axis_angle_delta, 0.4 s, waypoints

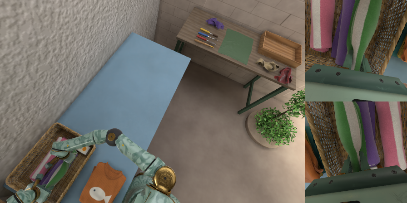R 619 -85 93, 1 25 -97, 100 -1 0, 22. L 621 75 95, 1 -19 -98, -100 0 -1, 21. Base. Camera 226 -206 1148, 9 -43 -90, -90 -43 12

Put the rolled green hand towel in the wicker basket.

right position: -1.9 0.0 -2.0; rotation: 0.02 1.00 -0.01 4.3; gripper: 1.8
left position: -2.0 0.0 -2.0; rotation: -0.02 1.00 -0.05 4.3; gripper: 1.9
base: 0.0 0.0 0.0
